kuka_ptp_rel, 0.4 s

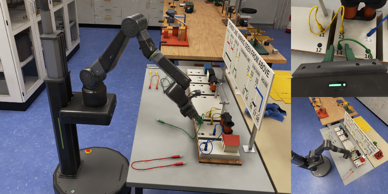R joints 25 47 76 48 32 -73, 667 -232 67, 64 14 -76, 21 -98 0, 30. Torso joints 425. Base. Camera 460 -1435 854, -6 87 -49, 100 7 2

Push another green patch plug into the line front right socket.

PTP_REL {A1 1.09, A2 -7.63, A3 3.70, A4 -3.76, A5 2.90, A6 3.47}
